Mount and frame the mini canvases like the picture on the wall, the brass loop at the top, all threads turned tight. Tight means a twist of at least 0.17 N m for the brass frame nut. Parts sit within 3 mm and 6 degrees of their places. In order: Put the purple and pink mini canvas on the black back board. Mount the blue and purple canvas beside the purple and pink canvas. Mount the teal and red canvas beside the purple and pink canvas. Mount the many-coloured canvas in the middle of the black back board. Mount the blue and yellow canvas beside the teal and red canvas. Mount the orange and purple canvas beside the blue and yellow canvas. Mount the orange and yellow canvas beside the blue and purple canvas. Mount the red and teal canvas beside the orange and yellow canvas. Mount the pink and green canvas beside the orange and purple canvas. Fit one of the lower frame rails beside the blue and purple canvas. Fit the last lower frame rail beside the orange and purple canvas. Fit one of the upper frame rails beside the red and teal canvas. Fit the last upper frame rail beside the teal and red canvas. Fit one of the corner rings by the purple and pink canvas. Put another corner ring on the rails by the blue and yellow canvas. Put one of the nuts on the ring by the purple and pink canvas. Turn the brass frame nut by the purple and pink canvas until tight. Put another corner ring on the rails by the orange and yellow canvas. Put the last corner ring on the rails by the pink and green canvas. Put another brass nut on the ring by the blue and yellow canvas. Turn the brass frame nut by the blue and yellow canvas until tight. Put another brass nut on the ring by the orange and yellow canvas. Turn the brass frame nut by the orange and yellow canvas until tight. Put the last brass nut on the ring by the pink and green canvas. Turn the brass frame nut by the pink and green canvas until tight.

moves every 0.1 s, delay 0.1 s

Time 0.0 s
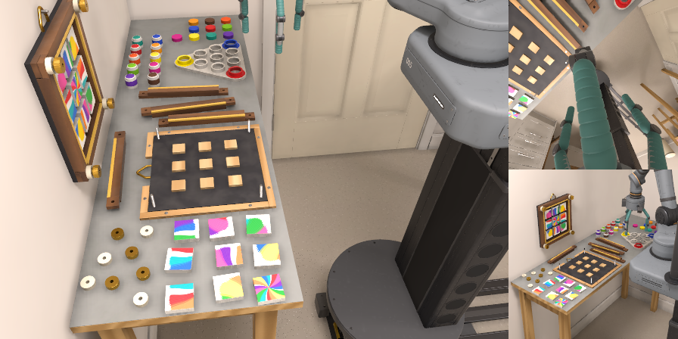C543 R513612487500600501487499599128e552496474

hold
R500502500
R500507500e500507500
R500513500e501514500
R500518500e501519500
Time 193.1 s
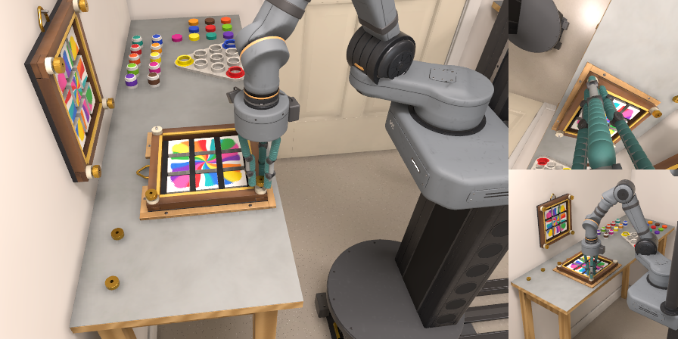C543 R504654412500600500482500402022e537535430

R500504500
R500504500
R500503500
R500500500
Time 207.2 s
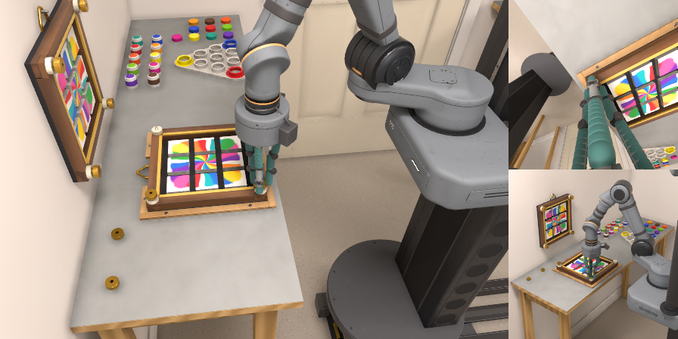C543 R504656412500600501401500484022e535535427

R500500500500557500500
R500500500500556500500
R500500500500556500500
R500500500500557501500
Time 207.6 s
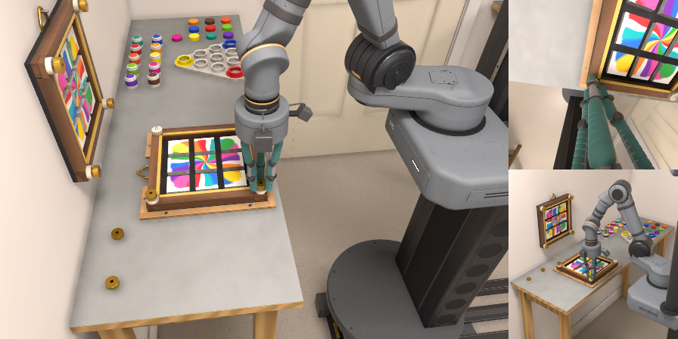C543 R504656412500600501423500564022e535534425

R500500500500556501500
R500500500500556500500
R499500500500557500500
R499500500500556500500
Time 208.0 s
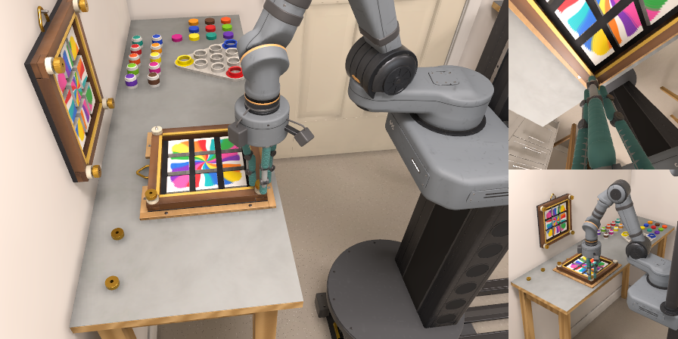C543 R504656412500600501499499600022e535533422

R499500500500556501500
R499500500500556501500
R499500500500556500500
R499500500500557500500
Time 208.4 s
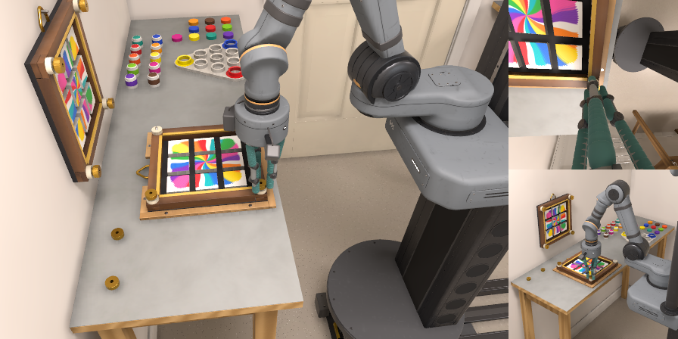C543 R504656412500600500574500567022e536533420

R499500500500557501500
R499500500501556501500e501499497
R499500500501556500500
R499500501500556500500
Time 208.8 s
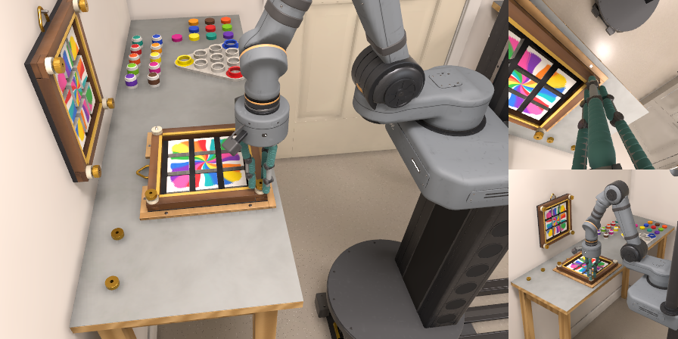C543 R504656412500600501599500487022e536533418

R500500500500556500500
R500500500500553500500
R500500500500533500500
R500500500500511500500
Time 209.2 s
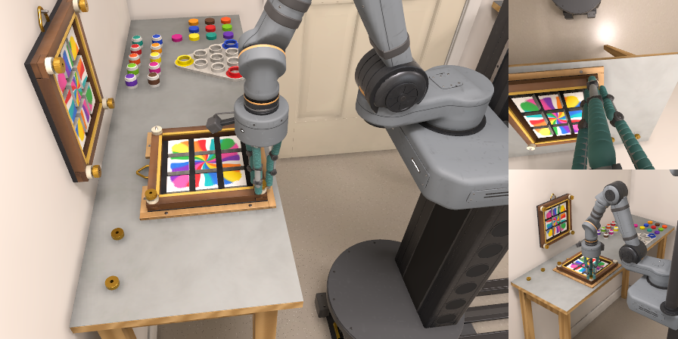C543 R504656412500600500561500421022e536533416

hold
hold
R500500500500492500510
R500500500500482500509
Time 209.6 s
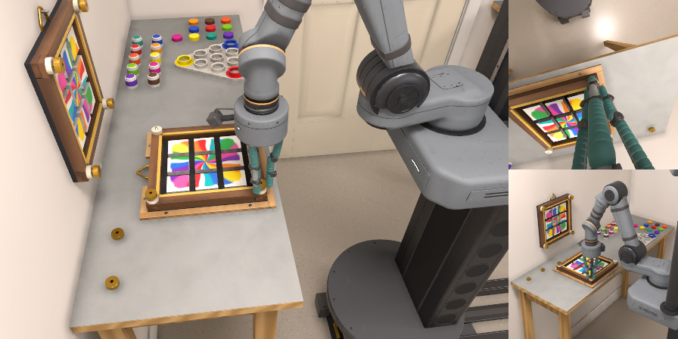C543 R504656412500600500559500419022e536533416

R500500500500466500500
R500500500500451500500
R500500500500445500500
R501500500500444500500
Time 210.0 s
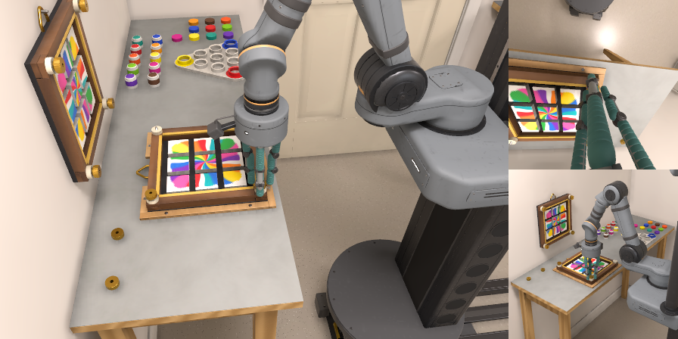C543 R504656412500600501594500465031e536533417

R501500500500443500500
R500500501499443500500
R500500501499444499500
R500500500500444499500
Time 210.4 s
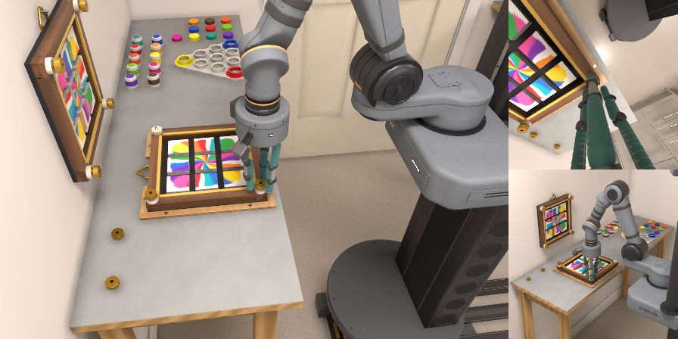C543 R504656412500600501588500548031e536533420

R500500499500443500500
R500500499500443500500
R500500501500444500500
R500500501499444499500
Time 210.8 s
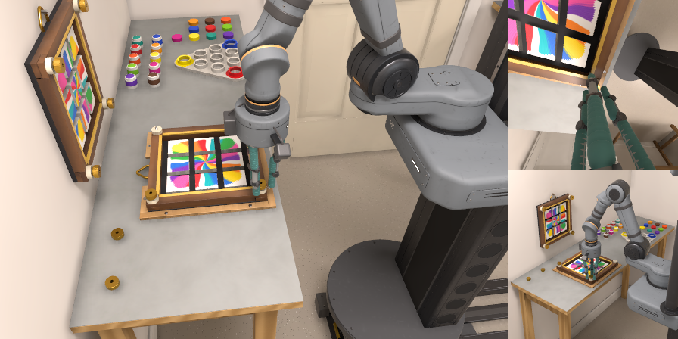C543 R504656412500600501520499598031e535533422

R500500500499444499500
R500500500500443500500
R500500500500443500500
R500500500500444499500
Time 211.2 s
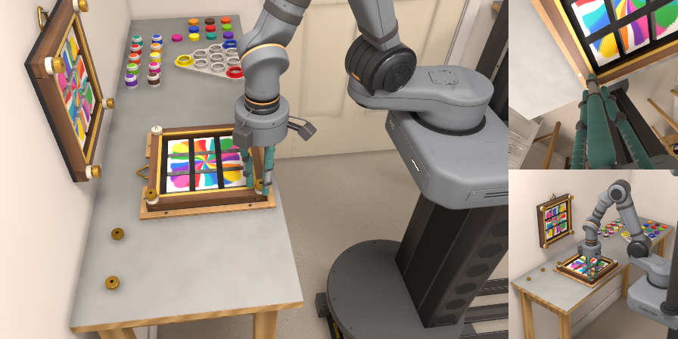C543 R504656412499600501439499579031e535534425

R500500500500444499500
R500500500500444500500
R500500500500444500500
R500500500499443500500
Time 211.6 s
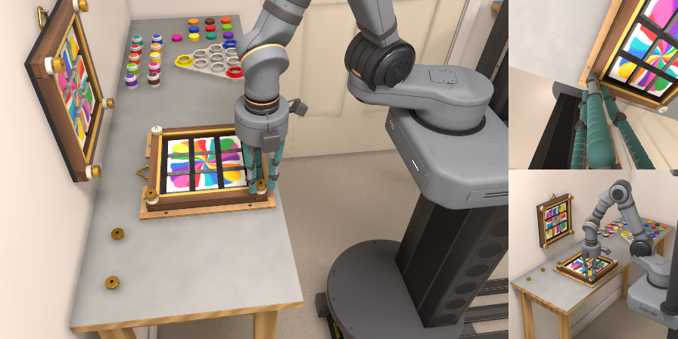C543 R504656412500600501400500506031e535535427

R500500500499443499500
R500500500500444500500
R500500500500444500500
R500500499500448500482
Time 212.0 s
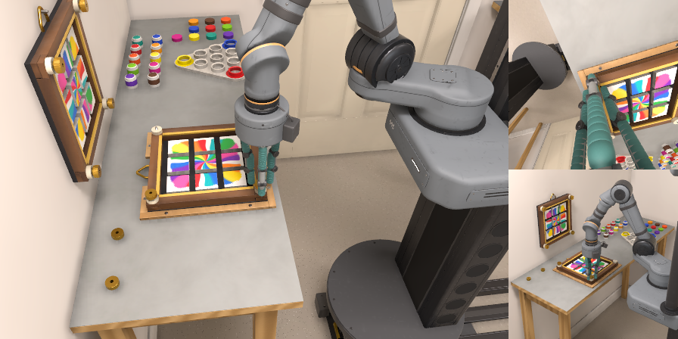C543 R504656412500600501430500429031e536535429

R500500500500475500500
R500500500500506500500
R500500500500532500500
R500500500500549500500
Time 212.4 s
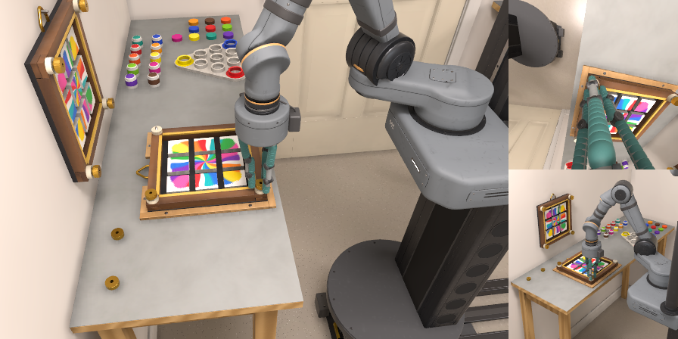C543 R504656412500600501446500416022e535535429

R500500500500556500500
R500500500500557500500
R500500500500557500500
R500500500500557500500
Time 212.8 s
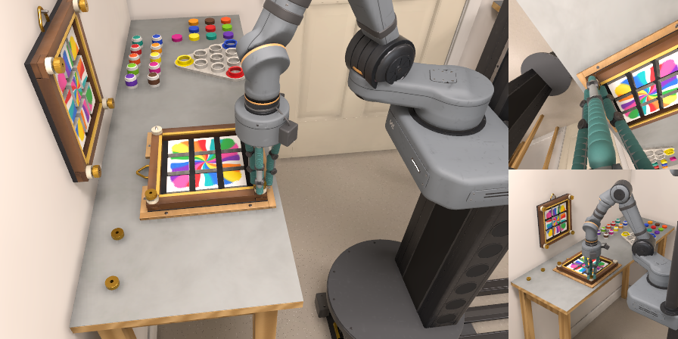C543 R504657412500600500400500494022e535535427

R500500500500556500500
R500500500500556500500
R500500500500557500500
R500500500500557500500
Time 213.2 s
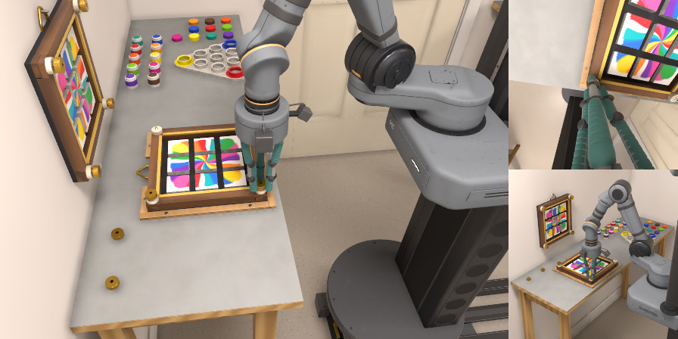C543 R504657412500600500423500564022e535534425

R500500500500556500500
R500500500500556500500
R500500500500557500500
R500500500500557500500
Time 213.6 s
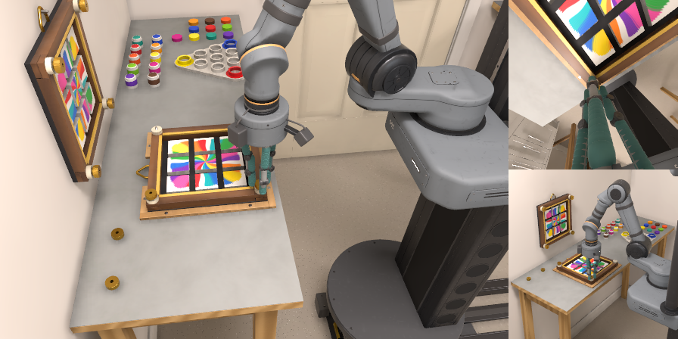C543 R504657412500600500509500600022e535534423

R500500500500556500500
R500500500500556500500
R501500500500557500500
R501500500500557500500
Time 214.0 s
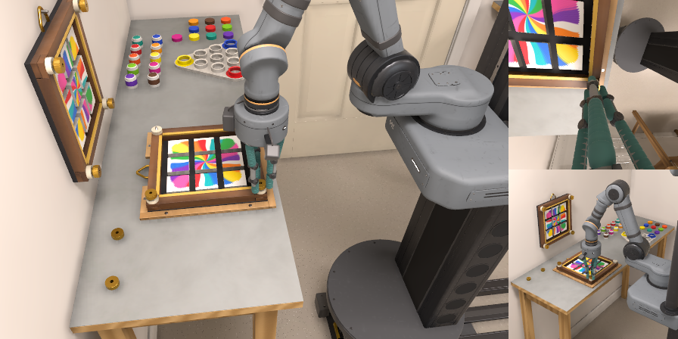C543 R504657412500600500574500567022e535533420

R500500500500556500500
R500500500500556500500
R500500499500557500500
R500500499500557500500
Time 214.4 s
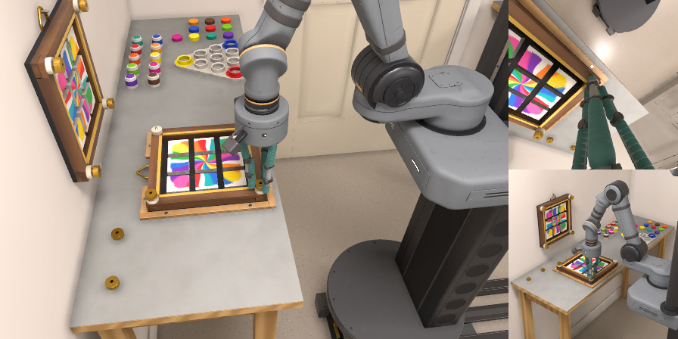C543 R504657412500600500599500488022e536533417

R500500499500557500500
R500500499500552500500e501500497
R500500499500532500500
R500500499500512500500
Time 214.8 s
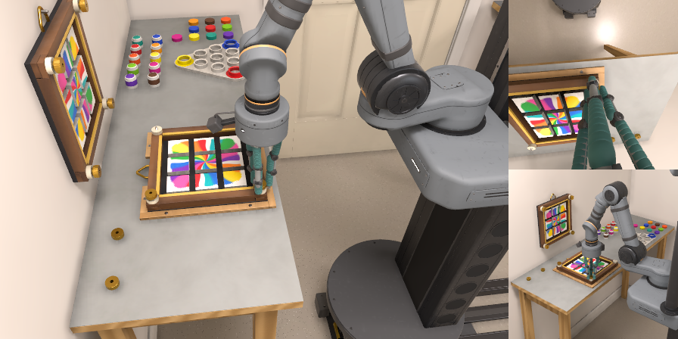C543 R504657412500600500561500421022e536533416

hold
hold
R500500500500491500510
R500500500500481500509
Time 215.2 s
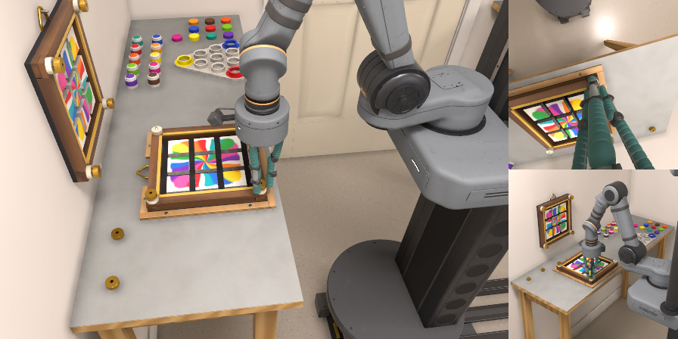C543 R504657412500600500558501419022e536533416

R500500500500465500500
R500500501500451500500
R500500501500445500500
R500500500500444500500
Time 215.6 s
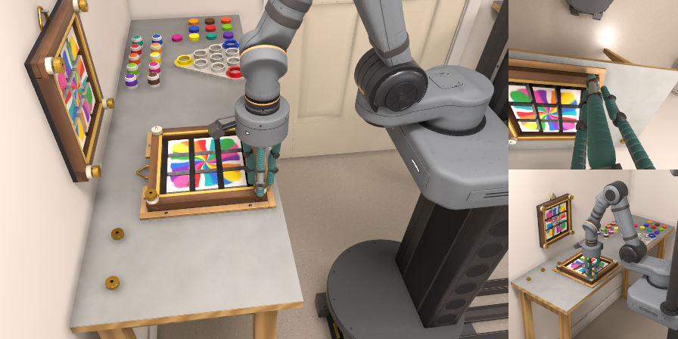C543 R504657412500600501594501465031e536533418

R500500500500443499500
R500500500500443499500
R500500500500443500500
R500500500499444500500
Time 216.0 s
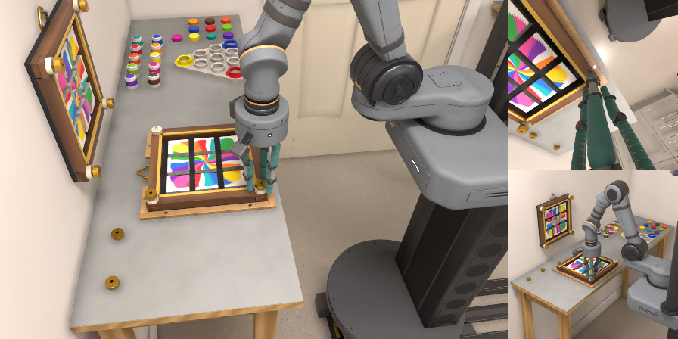C543 R504657412500600501587499549031e536533420

R500500500499444499500
R500500500500443499500
R500500500500443500500
R500500500499444500500
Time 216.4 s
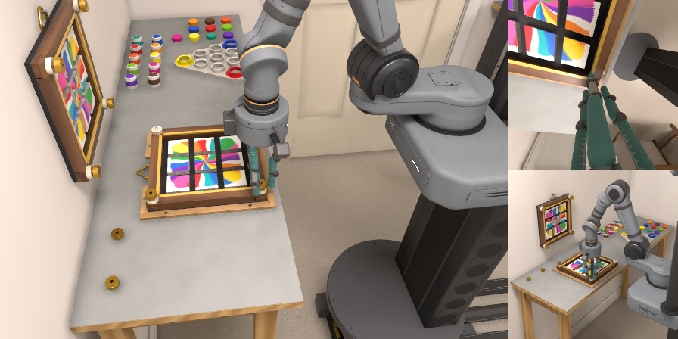C543 R504657412500600501509499600031e535534422

R500500500499444500500
R500500500500443500500
R500500500500443500500
R500500500500444499500
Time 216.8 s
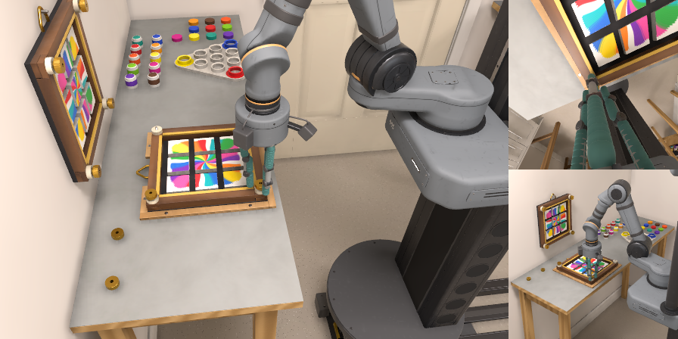C543 R504657412499600501439499579031e535534425

R500500500500444499500
R500500500500443500500
R500500500500443500500
R500500500500443500500
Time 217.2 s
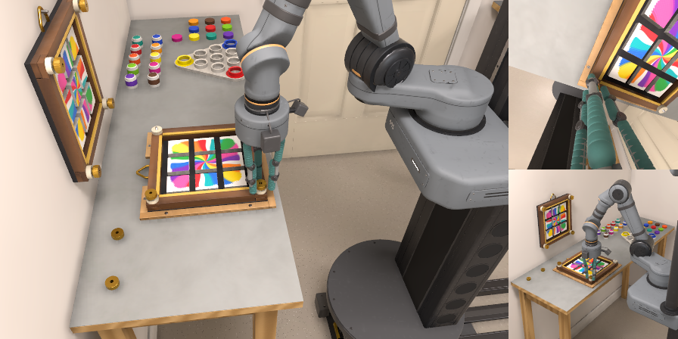C543 R504657412500600501400500505031e535535427

R500500500500444499500
R500500500500444499500
R500500500500443500500
R500500500499448500482
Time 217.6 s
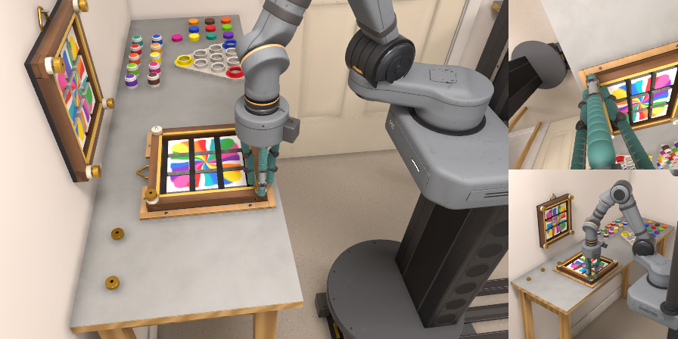C543 R504657412500600501431501428031e535535428

R500500500500475500500
R500500500500506500500
R500500500500531500500
R500500500500546500500
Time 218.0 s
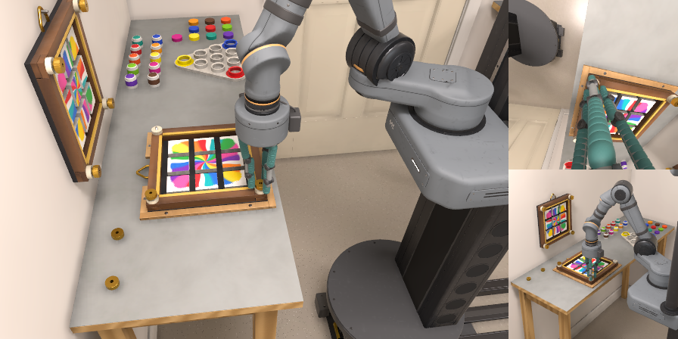C543 R504657412500600501448500415023e535535429

R500500501500552500500
R500500500500553500500
R500500500500554500500
R500500500500553500500
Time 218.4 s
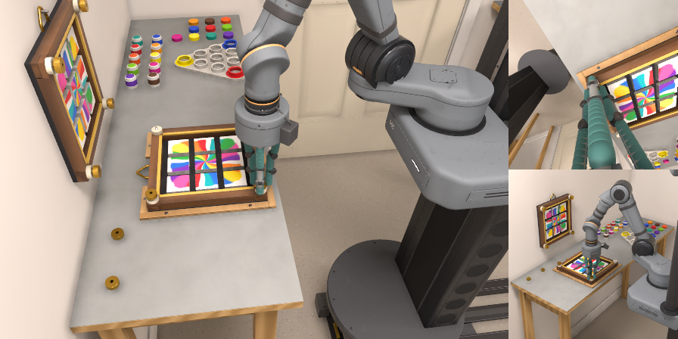C543 R504657412500600501403500476022e535535427

R500500500500553500500
R500500500500553500500
R500500500500553500500
R500500500500553500500
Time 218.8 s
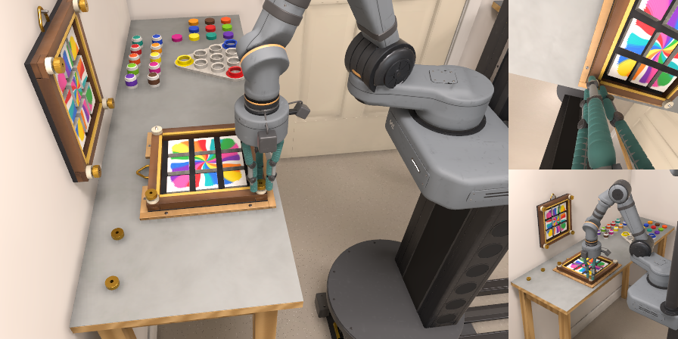C543 R504657412500600501416500554022e535534425

R500500500500553500500
R500500500500553500500
R500500500500553500500
R500500500500553500500
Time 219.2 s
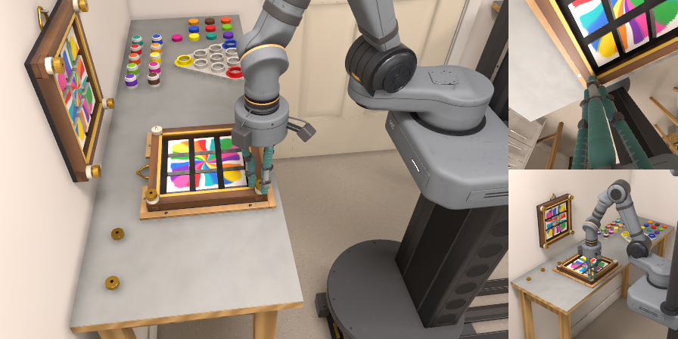C543 R504657412500600500480500598022e535534423

R500500500500553500500
R500500500500553500500
R499500500500553500500
R499500500500550500500
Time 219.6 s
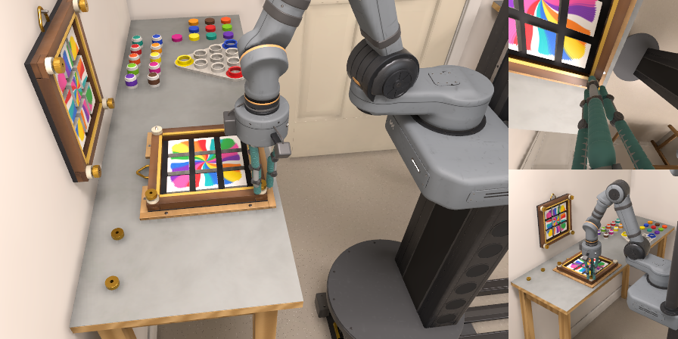C543 R504657412500600500565500576022e535533421

R499500500500535500500
R499500500501518500500
R499500500501511500500
R499500500500510501500
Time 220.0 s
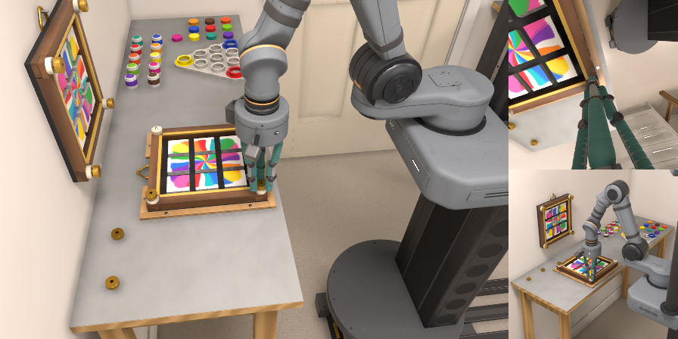C543 R504657412500600501588499547022e535533419

R499500500500509501500
R499500500500511500500e500500502
R499500500500518500500
R499500500500525500500
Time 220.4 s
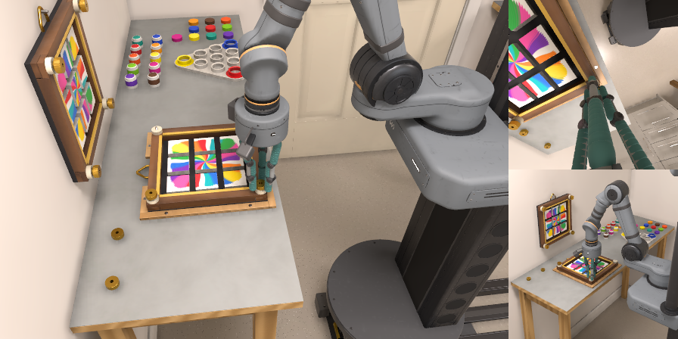C543 R504657412500600500594500533022e535533420

R499500500500528501500
R499500500500529501500
R499500500500529500500
R499500500500528500500
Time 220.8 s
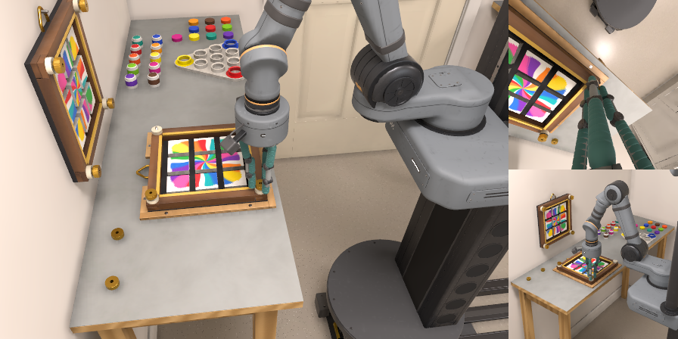C543 R504657412500600500600500492022e536533418

R500500500500492500500
hold
hold
hold
